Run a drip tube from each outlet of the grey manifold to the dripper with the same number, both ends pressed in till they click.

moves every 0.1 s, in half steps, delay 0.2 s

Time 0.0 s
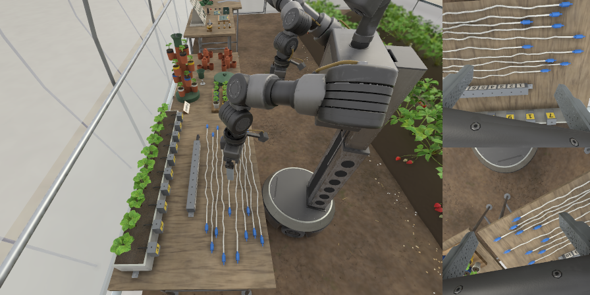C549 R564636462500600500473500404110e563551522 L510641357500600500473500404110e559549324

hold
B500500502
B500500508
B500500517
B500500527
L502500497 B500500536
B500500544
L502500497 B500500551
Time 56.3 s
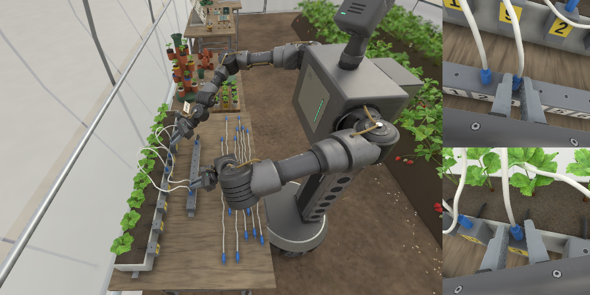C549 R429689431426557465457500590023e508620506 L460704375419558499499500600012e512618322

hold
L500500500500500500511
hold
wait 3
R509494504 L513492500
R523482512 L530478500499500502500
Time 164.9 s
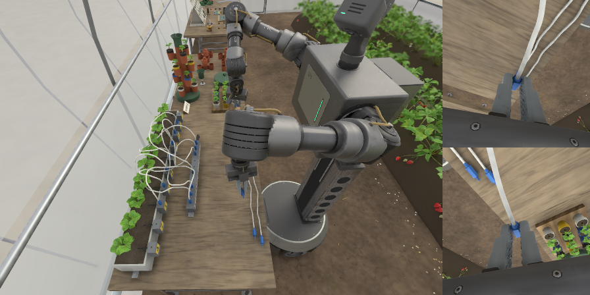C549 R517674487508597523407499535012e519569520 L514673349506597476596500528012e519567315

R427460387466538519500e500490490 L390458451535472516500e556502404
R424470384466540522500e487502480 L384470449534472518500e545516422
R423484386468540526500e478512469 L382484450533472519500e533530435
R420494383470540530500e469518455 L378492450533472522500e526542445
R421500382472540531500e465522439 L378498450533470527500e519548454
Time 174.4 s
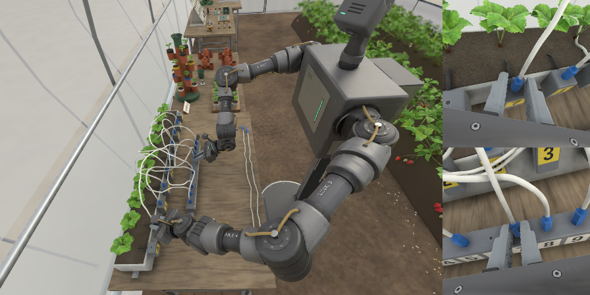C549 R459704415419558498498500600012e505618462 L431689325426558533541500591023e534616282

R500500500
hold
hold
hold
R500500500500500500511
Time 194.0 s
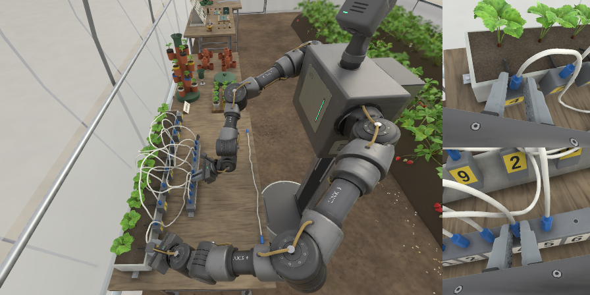C549 R460704385419558499499500600012e513629441 L432689304425557533541500591023e540620277

R502502501 L496504499
R502498501502500501500
R502496501
hold
hold
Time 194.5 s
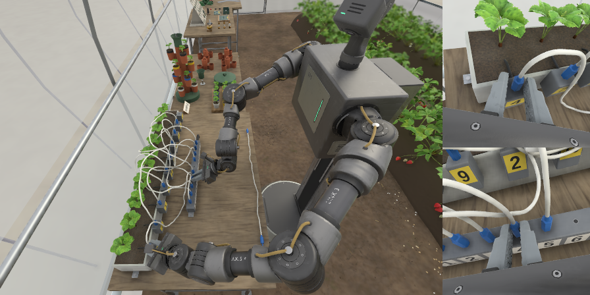C549 R460704385419558499499500600012e513629441 L431689303426558534541500591023e540620277

R502498501
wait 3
R502498501500500500511
hold
hold
R502500501
R507496500 L506496499
R526484502 L520486493
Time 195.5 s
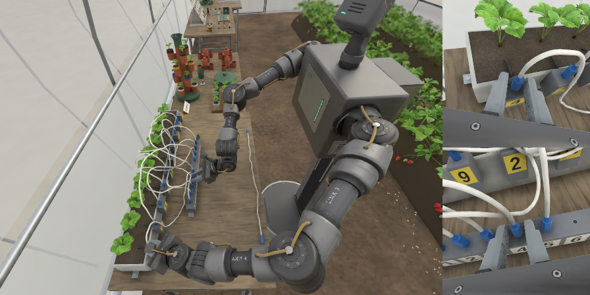C549 R460704385418558499499500600023e513629441 L432689303425558534541500591023e540620277

R547466510501496496500 L542472486500502497500
R573446526500486487500 L572456483496506492500
R583432549501476478500e464458568 L593450492490514483500
R581436575504466468500e451406593 L607456510484522471500
R573452596511460458500e453372614 L613470526479528462500
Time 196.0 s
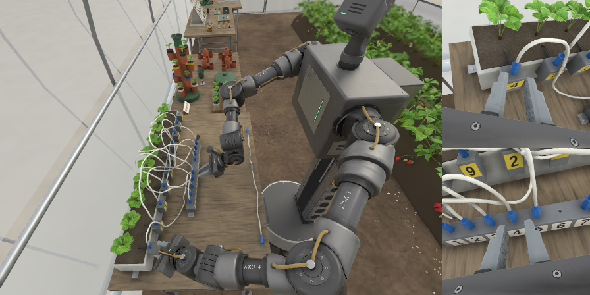C549 R473694389424564492489500599023e509627450 L445682300430563535545500589023e550611268

R570476607514456453500e465382638 L614486534474532458500
R573492603517454453500e487422639 L610496536471532459500
R572500601522452454500e497460635 L608504532468532459500
R570504597525450456500e506474614 L606510528467532461500
R567506594526452457500 L602516523465532464500
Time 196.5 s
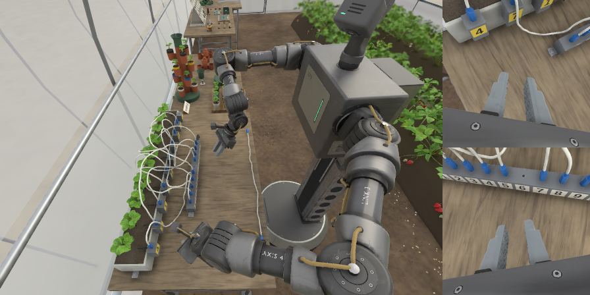C549 R492687414459589479453499588023e502604483 L473678308465588530567501575023e553596265

R565506593530452460500 L603520516463532465500
R565504590535452463500e506468529 L599520514461530469500
R565506593538452466500e502452501 L602524513458530469500e447472545
R567506594540454470500e500446480 L602524513456532472500
R568506597542452474500e498446459 L605522513455532474500
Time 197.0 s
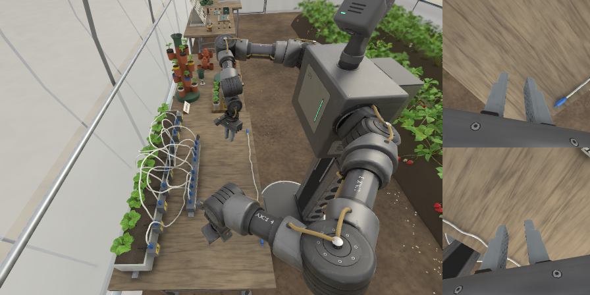C549 R509689438496600496420499560023e504596496 L500683312497600504584501554023e544589273

R569506598544452478500e496460445 L607524514455530477500
R570506601546452482500e496468428 L607528514455530480500e412494599
R573510603548454486500e495494416 L604536514455530484500e397500636
R570524601546456489500e496518395 L593546512458528486500e400532655
R559552588543458492500e496562380 L573564512461524489500e411570668
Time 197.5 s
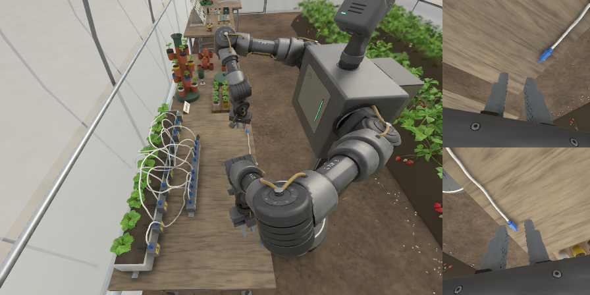C549 R526691463507593535403499522023e503587481 L526690315510593464596501528023e523587295

R541568563535466496500 L547570507470518493500e438586641
R522562531521480498500 L522560504485510497500e469568582
R508542509 L507538500496504499500e493540527
L503518500
R503504500 L502504501500500500500
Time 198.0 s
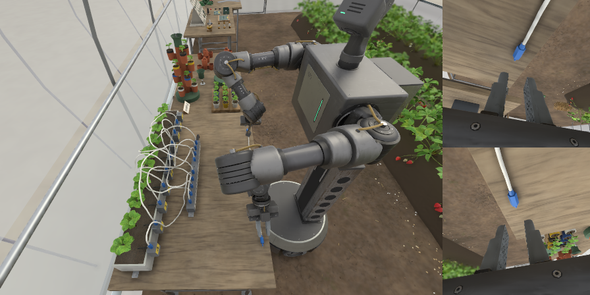C549 R535704477499582558400500498023e503604462 L537704317508582443599500515023e510603323

hold
hold
hold
hold
L503498500
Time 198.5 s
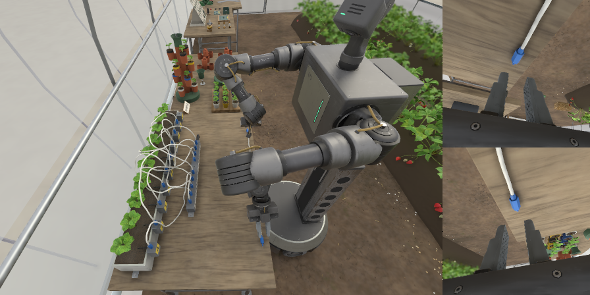C549 R536705477499582558400500498023e503605462 L538705317508582443599500515023e510604323

R498500499 L506496499
L504496501
hold
hold
R500504500 L498502499
R500518500 L496518499500502500500
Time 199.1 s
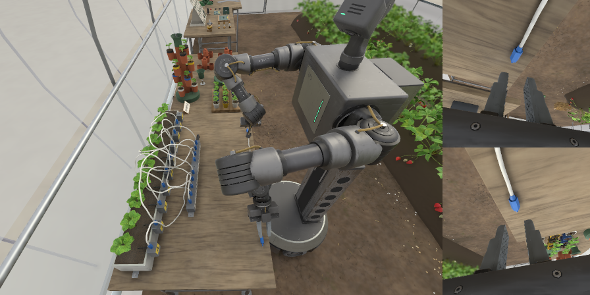C549 R536705476499582558400500498023e503605462 L538704317508582444599500515023e510603323

R499534502 L493536500498504499500
R496544502 L493546500498504499500
R496546502 L494544501500504500500
R499536502 L499536502
R502524501 L502526501
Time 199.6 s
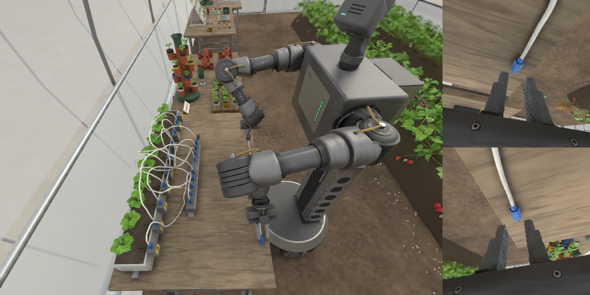C549 R535712477499582558400500498023e504613462 L537712317507582443599500512023e510611324

R501512498
L501504498
hold
R500502500498500499477 L500500500500500500477
hold
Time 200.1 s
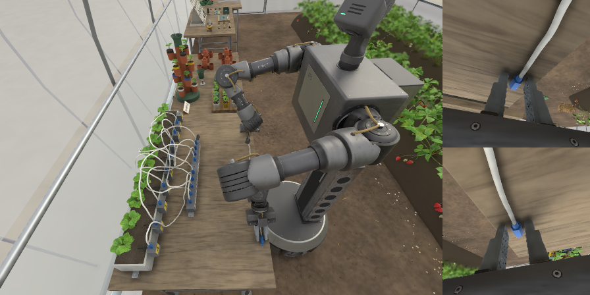C549 R535716477499582558400500499023e504616462 L537716317507582443599500512023e510614324

hold
hold
hold
hold
hold
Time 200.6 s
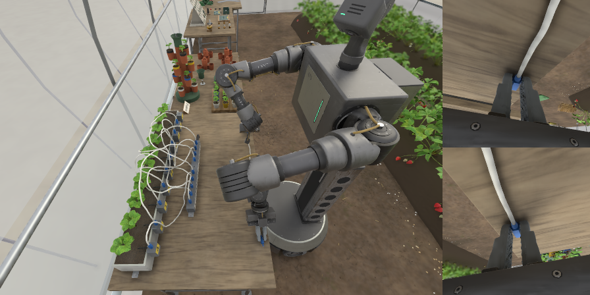C549 R535716477499582558400500498012e504615462 L537716317507582443599500512012e510614324

hold
R503484500 L500484500
R502464497498502499500 L500462503
R500428493493506500500 L500428510507494500500
R500400487487510500500 L499400519513486502500
R492386484479516502500e497362568 L493386532522478504500e521366448
R481382486472522501500e512350598 L486382549528472506500
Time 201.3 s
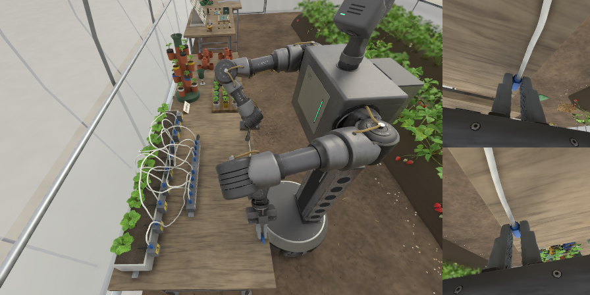C549 R535706476501584555400500501012e502602467 L537706318508584446599500514012e511601320

R459386495466526502500 L472386564531468508500
R441398506465526504500 L460396575533466509500
R419408519462528507500 L443408584535466513500
R405422527463528510500 L432422589535466516500
R392436532464526511500e577484659 L424436593533466519500
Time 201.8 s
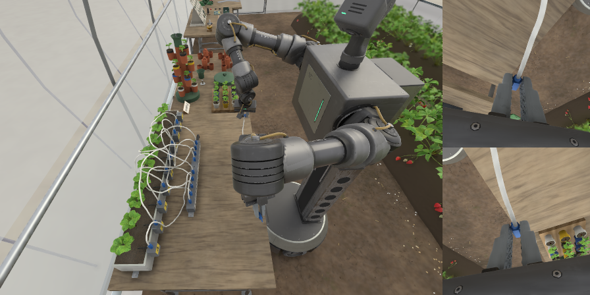C549 R525678474506595529402500521012e512569502 L530677333512595472592500539012e522570306

R384448536466526512500e569512633 L420448595532464521500
R379462540467526515500e557524602 L415462599531464523500
R373472541465528517500e548526580 L411472601529466524500
R371484539467528518500e533532557 L410484602528466526500
R369492540467528521500e524538545 L408492604527464530500
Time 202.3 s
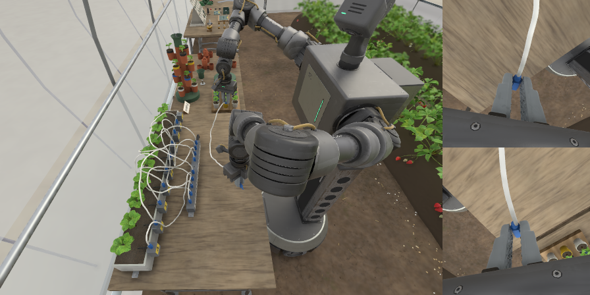C549 R496663483499600497410501543012e528570534 L510663358498600501575500566012e525564305

R369500540468528523500 L407498605525464533500
R369502540468530526500 L407500605524462535500e463520570
R368504537469532529500 L408506608523460539500e460524587
R373508533468534533500 L412512606521458543500e459530606
R387524526468534536500 L423538595518456546500
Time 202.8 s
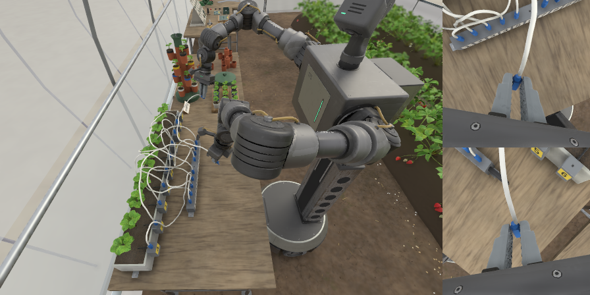C549 R463661494477593471424501565012e532581543 L486661384468593518550500587012e517569321

R407542518469536539500 L437568578514456548500
R441560509471534539500 L460600550510456547500
R470568503475532537500 L479614525507460545500
R492568497479526532500 L496618509503468540500
R502562494485520524500 L502606504500478530500
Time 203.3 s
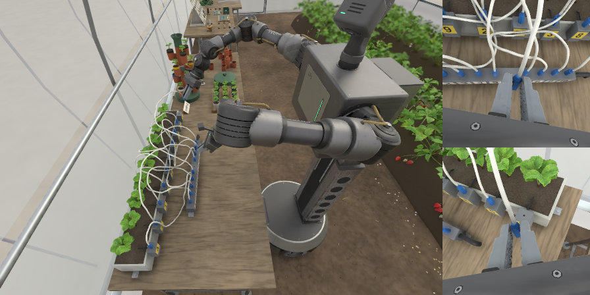C549 R439670500440571462446500584012e536601550 L470677404430571509513500599012e508590354

R504546491492510514500 L504578501500488517500
R503532492 L504554498e507568510
R502516494 L502528497e502536491
R502506494500500500500 Le502518491
hold
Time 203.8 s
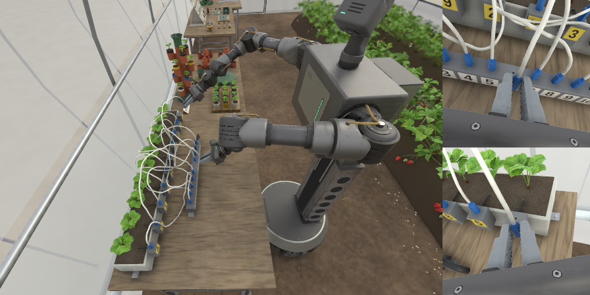C549 R439682500426558464457500590012e539611551 L470697405418558499499500600012e510612365

R501500498
hold
hold
R481500489
R464500478
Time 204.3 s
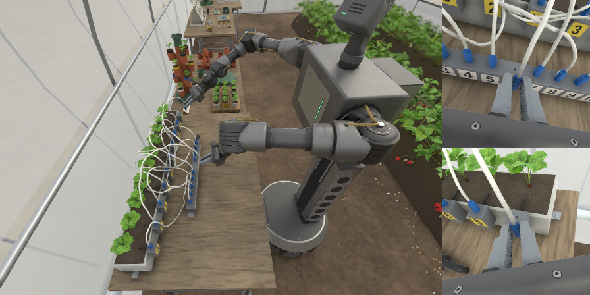C549 R439683500426558464457500590012e538611551 L470698405418558499499500600012e509613365

R456502475e459500465
R461504479
R475506487
R488508493
R496510499
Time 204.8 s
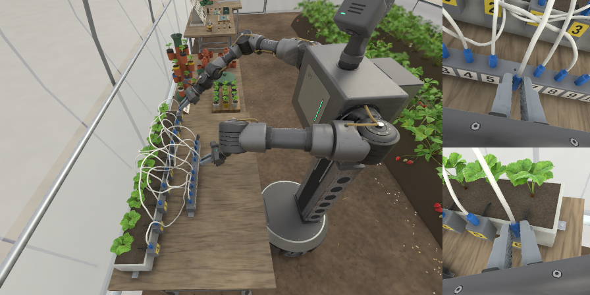C549 R430683495427558464456500590012e531612544 L470698405418558499499500600012e509613365

R500512500
R502520501501500498500
R502526501502500497500
R503532502504500495500
R503544502503500492500
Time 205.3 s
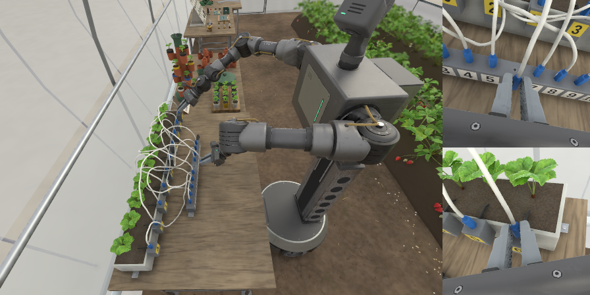C549 R430687495427558464456500590012e530614542 L470698405418558499499500600012e509613365

R504550505504500491500
R504556505506500489500
R504552505
hold
hold
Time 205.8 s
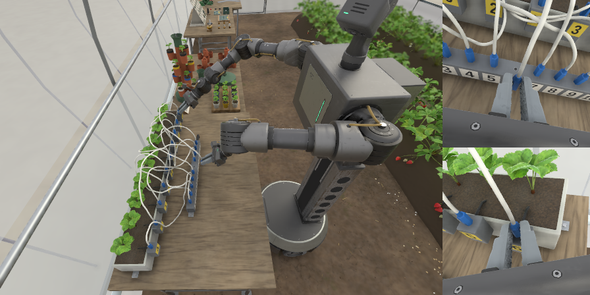C549 R430689495426558465457500590012e529616541 L471697404418557499499500600012e509613365

hold
R503530502503500492500
R502514501501500496500
R500504500500500497500
R500498500
R500496500500500500500
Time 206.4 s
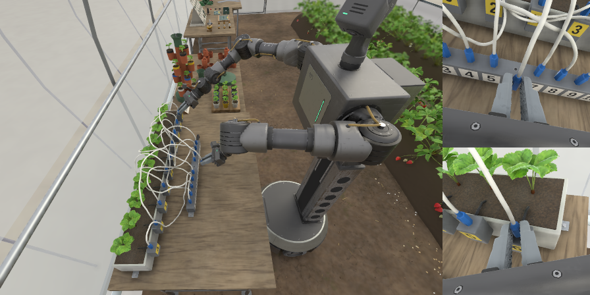C549 R430689495426558465457500590012e530616542 L470698405418558499499500600012e509613365

hold
hold
R500496500500500500511 L481500499e499502484
L461500499500498500500e496506472
L452500497e496510465
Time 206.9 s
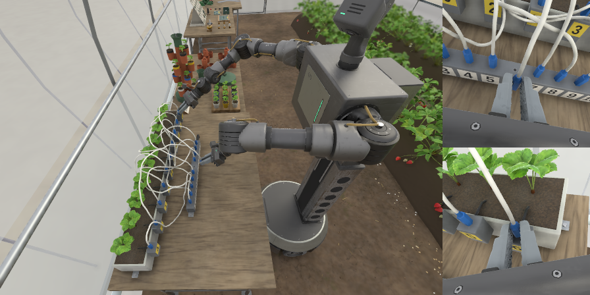C549 R429689495427558465457500590015e529615542 L469698405418558499499500600012e509613364

L457502498e497508470
L471506499e499506482
L487510500e500506493
L497512500
L500514500
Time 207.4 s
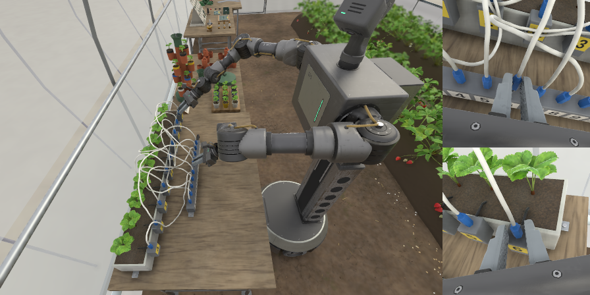C549 R429689495427558465457500590023e530615542 L460699404418558498498500600012e509615358

L501520498
L501526498500500497500
L501528498499500494500
L501534498500500490500e502518491
L502538497e501522486
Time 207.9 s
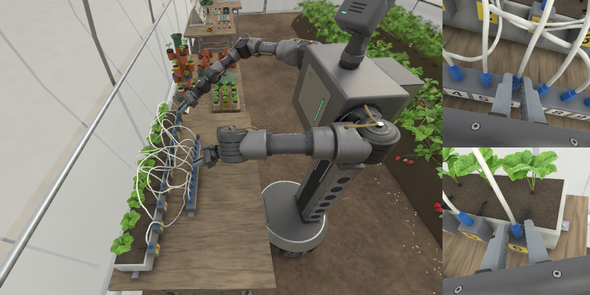C549 R430688495426558465457500590023e530615542 L460702405418557498498500600012e509617359

L501542496501500488500e502524484
L501542496
hold
hold
hold
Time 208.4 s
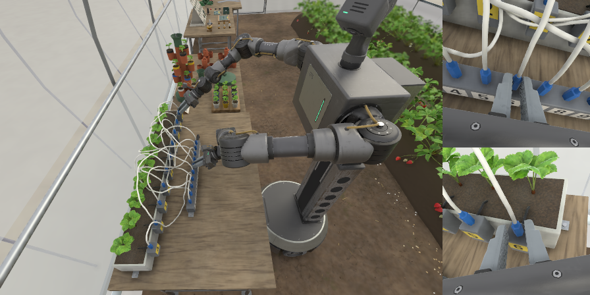C549 R430688495426558465457500590023e530615542 L460704405418558499498500600012e509620356

hold
hold
R491506498
R488508499
R488510499
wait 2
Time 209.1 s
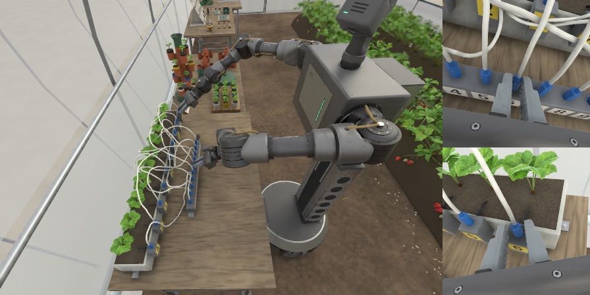C549 R430689495426558465457500590023e529616541 L460704405418558499498500600012e509620356

hold
L502520497499502492500
L501508498500502497500
L501502498500500500500
L500496500499500502500
hold
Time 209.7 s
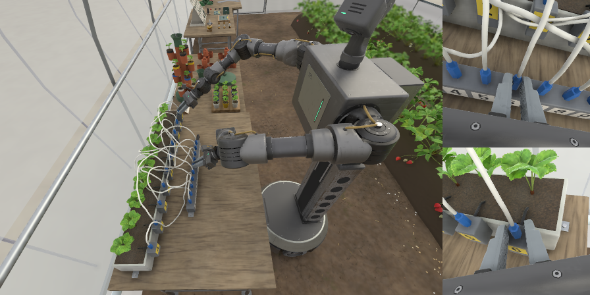C549 R429689495427558465457500590023e529616541 L460704405418558499499500600012e509620356

L500494500
hold
hold
L503498500500500500500
hold
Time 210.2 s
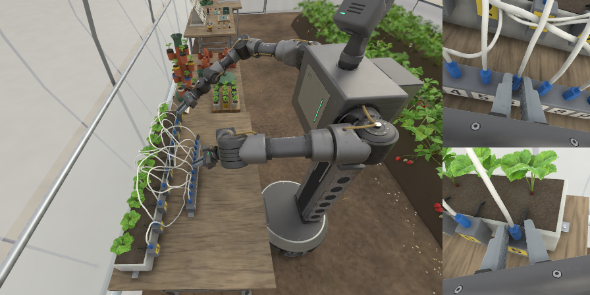C549 R429689495427558465457500590023e529616541 L460704405419558499499500600012e509620356

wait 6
L500498500500500500511
hold
hold
L503502500
hold
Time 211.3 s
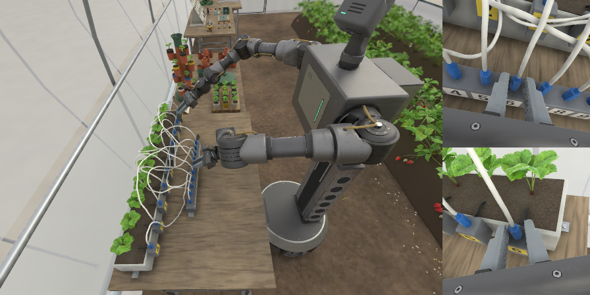C549 R429689495427558465457500590023e529616541 L460703405419558499499500600023e509620356

R508494503 L508494499
R521484508 L521482498499500502500
R545468516 L541464498500500500500
R569458521501500498522 L560450497499500494522e499500494
R583452522504500491500 L560440492501500486500e493462502
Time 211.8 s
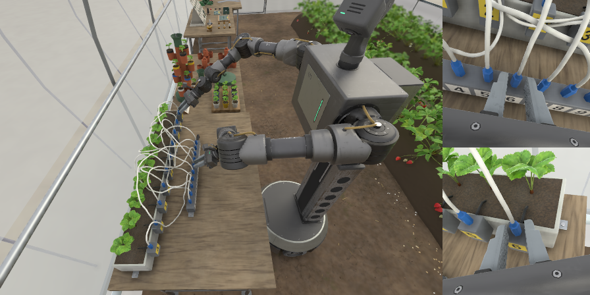C549 R433686496427558465457500590023e533613546 L464700404419558499499500600023e509620355

R590458517509500477500 L550440490501498476500e490420510
R587464510513498470500 L542444486499498467500e492396501
R582468506515498466500 L539448484499498464500e496390492
R579470504518500466500 L536450482501500466500e500388483
R579472504517500467500 L535450483501500466500e507390480
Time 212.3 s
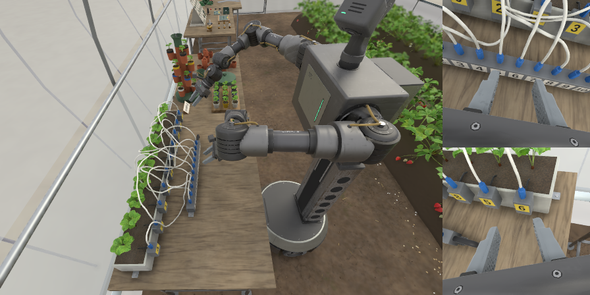C549 R455676500439573470457500590045e544601556 L477686402433574499499500600045e507602354

R568476506513500472500 L531456485500500470500e510410483
R550482507509500482500 L524466491500500480500e510436490
R528490503506500489500 L514482495501500488500e506466495
R512498501 L504494498
L501500498500500497500
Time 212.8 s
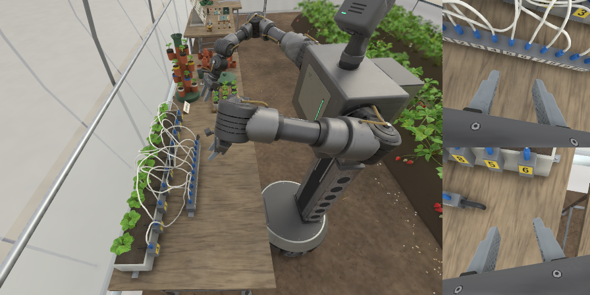C549 R470670502454586478457500590045e546593556 L484676399449586499499500600045e509582350

hold
hold
hold
hold
R503498500
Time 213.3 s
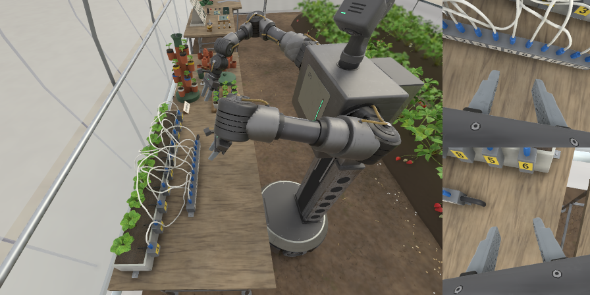C549 R470671502454586478457500590045e546592556 L484676399450587499499500600045e509582350

R506496499
hold
R503496500
R500498500
hold
hold
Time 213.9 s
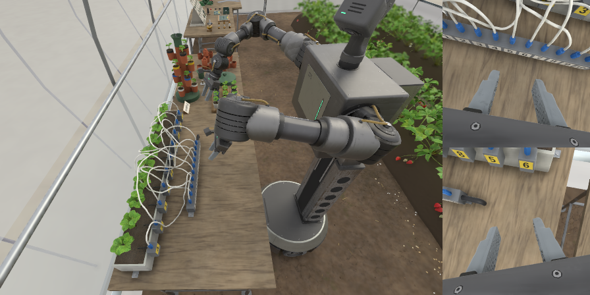C549 R471670502454586478457500590045e546592556 L484676399450587499499500600045e509582350

hold
hold
hold
hold
hold
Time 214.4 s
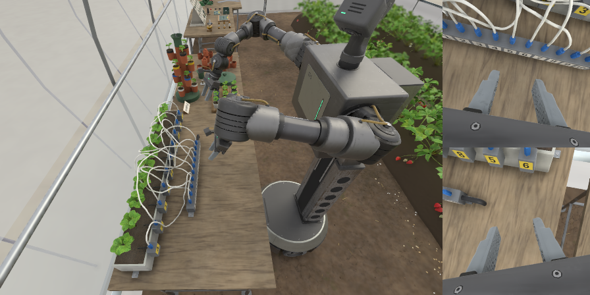C549 R471670502454586478457500590045e546592556 L484676399450587499499500600045e509582350

hold
hold
hold
hold
hold
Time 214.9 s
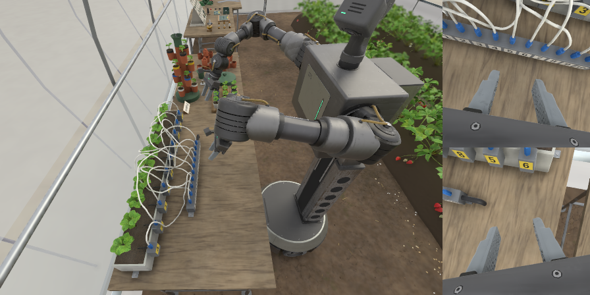C549 R471670502454586478457500590045e546592556 L484676399450587499499500600045e509582350

done
